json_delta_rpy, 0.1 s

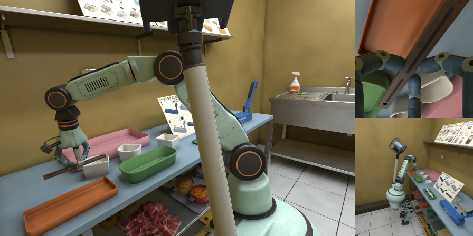R 379 401 128, 10 0 -99, 99 -1 10, 20, tips 0 -21 132, 14 9 131, -14 9 131. Base. Camera -308 531 435, 71 -65 -25, -69 -72 -7

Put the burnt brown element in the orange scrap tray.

{"arm": {"position": {"x": -0.6, "y": 2.8, "z": -7.4}, "rotation": {"roll": -0.3, "pitch": 1.1, "yaw": -0.4}, "grip": 0.04}}
